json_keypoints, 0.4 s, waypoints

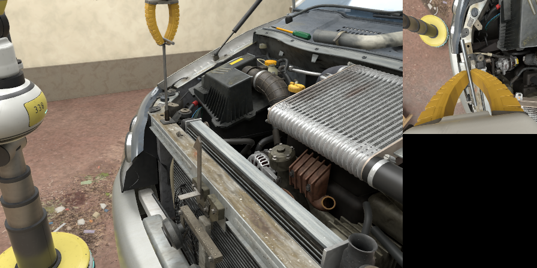R 635 -116 1286, 0 0 -100, 90 43 0, 1. Camera 755 -1155 1480, -1 90 -43, 100 1 0
{"arm": {"points": [635.0, -115.5, 1405.5, 626.0, -120.0, 1285.5, 644.8, -111.1, 1285.5]}}

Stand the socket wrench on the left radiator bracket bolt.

{"arm": {"points": [635.2, -115.5, 1404.5, 614.7, -125.5, 1284.4, 656.5, -105.5, 1284.6]}}
